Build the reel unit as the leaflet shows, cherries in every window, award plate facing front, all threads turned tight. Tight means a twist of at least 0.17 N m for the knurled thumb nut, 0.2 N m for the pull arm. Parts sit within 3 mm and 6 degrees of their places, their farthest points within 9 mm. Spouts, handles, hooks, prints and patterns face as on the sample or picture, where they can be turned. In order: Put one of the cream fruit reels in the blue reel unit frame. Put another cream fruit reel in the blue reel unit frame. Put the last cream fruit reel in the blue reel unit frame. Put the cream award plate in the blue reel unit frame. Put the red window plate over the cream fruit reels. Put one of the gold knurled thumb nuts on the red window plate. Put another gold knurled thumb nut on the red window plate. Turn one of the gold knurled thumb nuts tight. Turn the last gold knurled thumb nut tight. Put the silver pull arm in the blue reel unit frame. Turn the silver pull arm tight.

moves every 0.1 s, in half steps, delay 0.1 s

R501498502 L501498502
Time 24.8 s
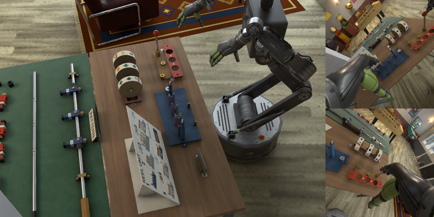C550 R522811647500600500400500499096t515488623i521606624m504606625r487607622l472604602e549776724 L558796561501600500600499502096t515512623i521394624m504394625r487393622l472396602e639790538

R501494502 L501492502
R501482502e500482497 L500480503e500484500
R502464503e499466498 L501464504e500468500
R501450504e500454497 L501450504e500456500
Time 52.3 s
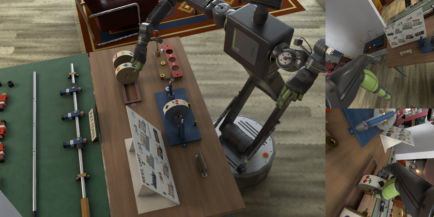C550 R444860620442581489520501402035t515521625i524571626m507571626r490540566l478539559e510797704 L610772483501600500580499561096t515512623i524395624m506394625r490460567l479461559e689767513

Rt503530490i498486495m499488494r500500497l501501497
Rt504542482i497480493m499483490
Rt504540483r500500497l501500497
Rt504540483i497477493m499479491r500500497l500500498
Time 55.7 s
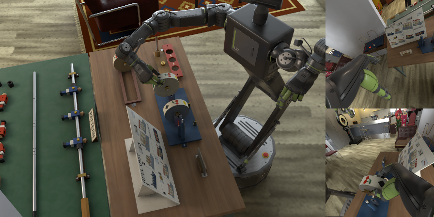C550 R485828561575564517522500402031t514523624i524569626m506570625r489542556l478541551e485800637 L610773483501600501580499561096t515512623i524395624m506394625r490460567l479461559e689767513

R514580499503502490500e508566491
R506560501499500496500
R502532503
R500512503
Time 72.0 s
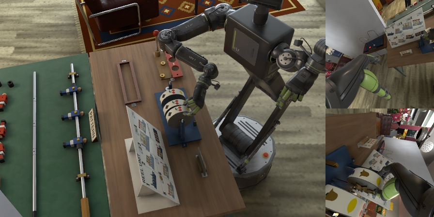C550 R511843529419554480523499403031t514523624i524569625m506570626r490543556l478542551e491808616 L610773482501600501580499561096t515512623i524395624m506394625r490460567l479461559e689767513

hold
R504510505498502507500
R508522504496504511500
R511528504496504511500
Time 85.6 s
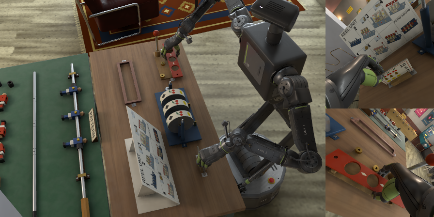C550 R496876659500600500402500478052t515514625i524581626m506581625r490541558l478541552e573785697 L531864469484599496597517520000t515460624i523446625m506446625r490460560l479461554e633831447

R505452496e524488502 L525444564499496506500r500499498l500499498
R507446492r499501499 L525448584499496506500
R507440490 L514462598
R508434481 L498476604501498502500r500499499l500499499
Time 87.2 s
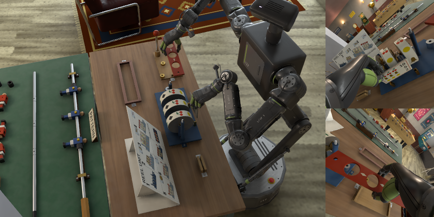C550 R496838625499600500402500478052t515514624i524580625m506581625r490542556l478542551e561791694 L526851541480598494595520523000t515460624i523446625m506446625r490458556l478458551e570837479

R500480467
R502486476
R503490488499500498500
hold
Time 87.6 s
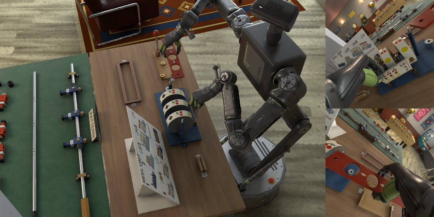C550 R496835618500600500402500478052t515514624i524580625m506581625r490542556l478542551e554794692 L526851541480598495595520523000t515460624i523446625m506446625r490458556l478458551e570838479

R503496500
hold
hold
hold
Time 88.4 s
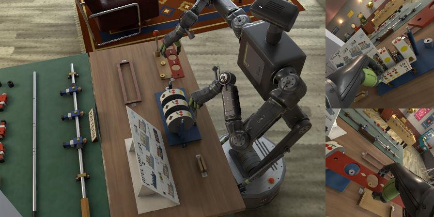C550 R496835618500600500402500478052t515514624i524581625m506581625r490542556l478542551e555794692 L525853541482598497596518521000t515460624i523446625m506446625r490458556l478458551e572838477

L496516498
L502514499
L503512500
L503514500t502479491i498511495r500499500
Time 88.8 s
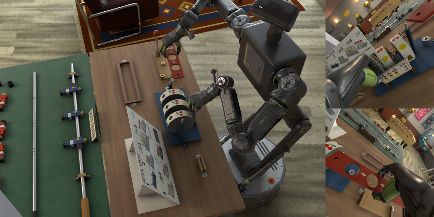C550 R496835618500600500402500478052t515514624i524581625m506581625r490543556l478542551e555794692 L524857541483599498597517519000t515460624i523446625m506446625r490458556l478458551e574839476

L503514498500500503500
L504514499499500506500
L504516502499500508500
L504516505498500511500
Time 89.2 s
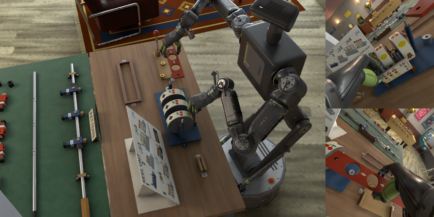C550 R496834618500600500402500478052t515514624i524581625m506581625r490543556l478542551e555793692 L524860540481598498596519519000t514460624i524446625m505446625r490457556l478458551e576841475

L504518505498502511500
L504520505499502508500
L500522503499500508500e509506498
L502514499498500511500e508502497
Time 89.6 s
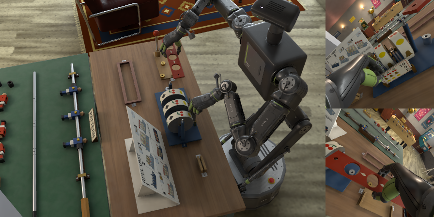C550 R496835618500600500402500479052t515514624i524581625m506581625r490543556l478542551e555794692 L524863541474597497595526518000t514460624i524446625m506446625r490457556l478458551e578843475

L506510498498500511500
L506508498497500510500
L504504499
L503502500500500503500
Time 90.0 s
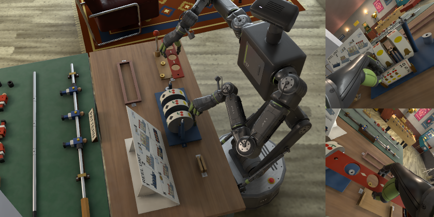C550 R496834618500600500402500478052t515514624i524581625m506581625r490543556l478542551e555794692 L524866541467594495593534518000t514460624i524446625m506446625r490457556l478458551e580844474

hold
hold
Lt503484494i498508497m500507497
L503498498501500504500t501495498i499503499m500502499
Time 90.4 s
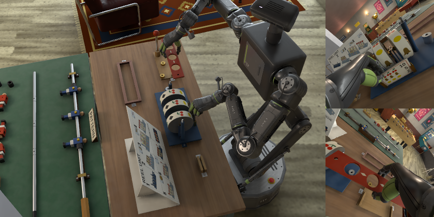C550 R496835618500600500402500479052t515514624i524581625m506581625r490543556l478542551e555794692 L524866541467594495592534518000t514460624i524446625m506446625r490457556l478458551e580844474

L503498498499500508500t500501500i500499500m500499500
L504498499498500511500t500503500i500497500m500497500
L507498500497500512500t500505500i500495500m500496500
L507500500497500512500
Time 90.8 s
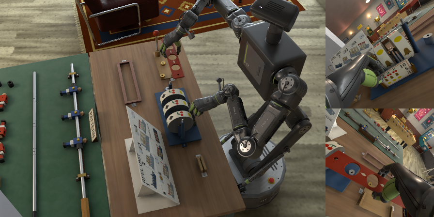C550 R496835618500600500402500478052t515514624i524581625m506581625r490543556l478542551e555794692 L525866541460591493590541518005t514463624i524442625m506443625r490457556l478458551e582845474

L506500501i500498500m500497500r500501501l500501501
Lr500500503
Lt501501500r500502506l500501504
Li500499500r500501503l501503505
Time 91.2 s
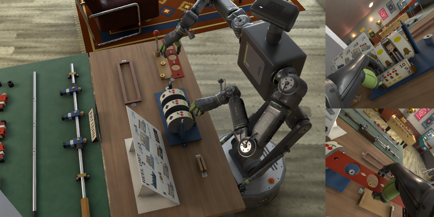C550 R496835618500600500402500478052t515514624i524581625m506581625r490543556l478542551e555794692 L525866541457590493588543517010t514466624i524440625m506440625r490458559l478459552e582846474

Lr500503504l501501506
Lr500501505l501500503
L503494498l500499503
L503480498r500500502
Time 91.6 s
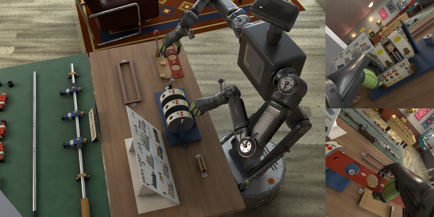C550 R496835618500600500402500478052t515514624i524581625m506581625r490543556l478542551e555794692 L525866541457590493588543517012t515466624i524439625m506440625r490460565l478460558e582846474

L504464499r500500501
L513452500e479484506
L519444498501500494500l501501501e473482508
L512438489504496482500e470478510
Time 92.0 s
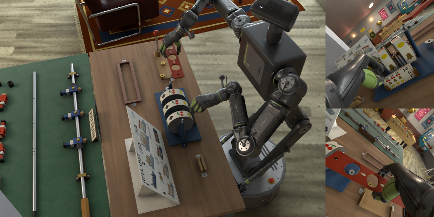C550 R496835618500600500402500478052t515514624i524581625m506581625r490543556l478542551e555794692 L526858541458590493589543517012t515466624i524439625m506440625r490460566l478460559e580844474

R504496495 L502436476507492472500t500507500i500494500m501493500e467474510
R504496475 L497434457509490468500t500511500i500489500m501489500e471460494
R503496450 L500440437507488467500e471418459
R504492429497498500500 L505446414507486470500e493392425
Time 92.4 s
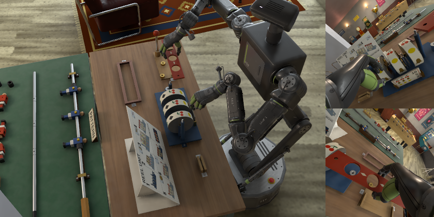C550 R496835614500600499402500479052t515514624i523581625m506581625r490543556l478542551e549796689 L527844533480598496594521526030t515475624i524430625m507430625r490460566l479461560e572833472

R506492418 L510454397506484475500e527394407
R508492414497500500500 L514462392506486481500e556404408
R508492414 L514466392505486484500e572408413
R506492415497500500500 L514472392506488488500e586426428
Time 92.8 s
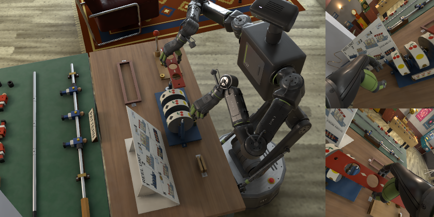C550 R497834595501600497402501478052t515514624i523581625m506581625r490543556l478542551e532804676 L529836510496600498593505537033t515477624i524428625m507429626r490460566l479461560e583811452

R506494415t500524496i500488499m500490499 L514478392504488492500e593456440
R506494415498500497500 L513482388502488496500
R506492415496500498500e447508413 L512484386499488498500
R506492415e455502417 L511486389499490498500
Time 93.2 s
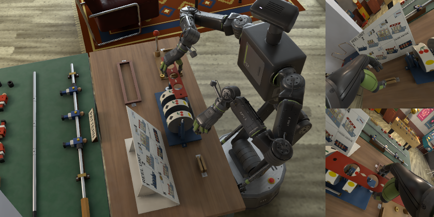C550 R498833577503600495402502478052t513514624i524581626m506582626r490543556l478542551e518808658 L531832486500600500589500545033t515477624i524428625m507429626r490460566l479461560e603804441

R506494415497500500500 L512488390500490500500
R506496418 L512488393500490500500
R506498425497500500500t503523495m499488497 L511490402498490501500
R507500440 L508490424498492501500
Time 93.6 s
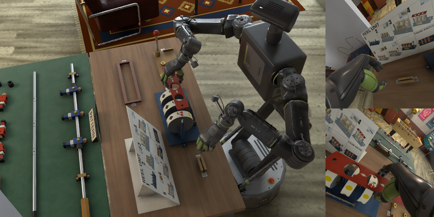C550 R498833559504600494402502478052t513514624i524581626m506582626r490543556l478542551e511809640 L533830463500600500586500552033t515477624i524428625m507429626r490460566l479461560e619801438

R507504457497500500500 L505492451498494501500
R507508470 L502494479
R506510475 L502496496
R505506486t503524496m500489498
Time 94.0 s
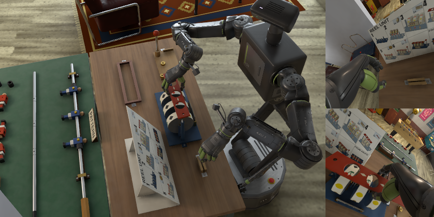C550 R500835551504600493402502478052t514514624i524581626m506581625r490543556l478542551e510810631 L534829456500600500584500554033t515477624i524428625m507429626r490460566l479461560e623801438

hold
R501496502
hold
hold
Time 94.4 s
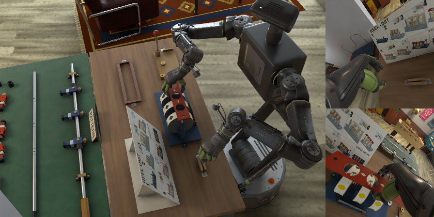C550 R500835550504600493402502478052t515514624i524581626m506581625r490543556l478542551e510810630 L534829456500600500584500554033t515477624i524428625m507429626r490460566l479461560e623801438

hold
R502496506 L502496506
L500496507
R502498506
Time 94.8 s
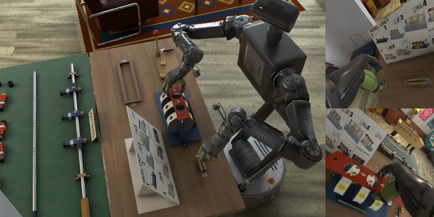C550 R500835550504600493402502478052t515514624i524581626m506581625r490543556l478542551e510810631 L534829457500600500584500554033t515477624i524428625m507429626r490460566l479461560e622801438

R501498504
hold
hold
R501502504498502501500
R501510504496502501500
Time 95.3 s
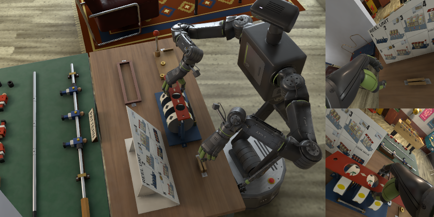C550 R500836550504600493402502479052t515514624i524581626m506581625r490543556l478542551e510811631 L534829457500600500584500554033t515477624i524428625m507429626r490460566l479461560e622801438

R501514504496502501500
R501514504496502501500
R501514504
R501512504
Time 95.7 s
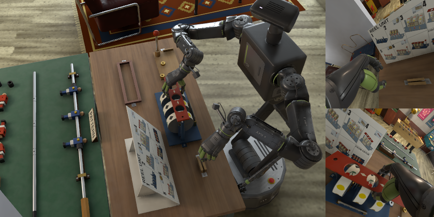C550 R500839550503599490402501480052t515514624i524581626m506581625r490543556l478542551e511813633 L534829457500600500584500554033t515477624i524428625m507429626r490460566l479461560e622801438

R501506504
hold
R501498502
Rt504524495
hold
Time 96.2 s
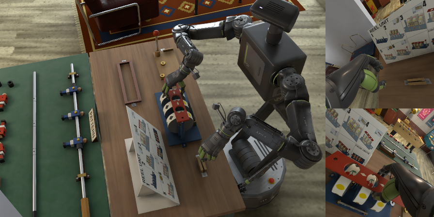C550 R500841551503599490402501480052t515514624i524581626m506581625r490543556l478542551e511814633 L534829457500600500584500554033t515477624i524428625m507429626r490460566l479461560e622801438

hold
R502498503498500501500
R501500502498500504500
R501504502498498504500t501524496i498487498
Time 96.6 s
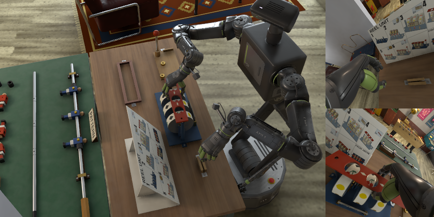C550 R500841550502599490402500480052t517514624i524581626m506581625r490543556l478542551e511814633 L534829457500600500584500554033t515477624i524428625m507429626r490460566l479461560e622801438

R501506502
R500506503497500500500
R502510503
R502496503500500500500
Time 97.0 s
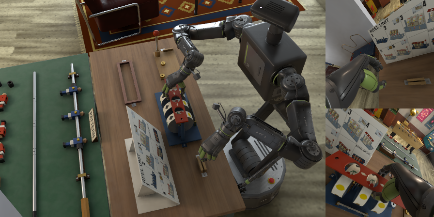C550 R499842550501599488402498479052t516514624i523581625m506581625r490543556l478542551e511815634 L534829457500600500584500554033t515477624i524428625m507429626r490460566l479461560e622801438

Rt500524495m500490499
R501498502
hold
hold
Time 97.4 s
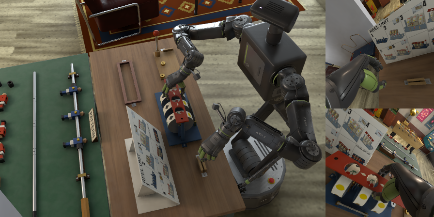C550 R499842550501599489402499479052t515514624i523581625m506581626r490543556l478542551e511815634 L534829457500600500584500554033t515477624i524428625m507429626r490460566l479461560e622801438

hold
hold
R501494504499496498500
R501494504500494497500
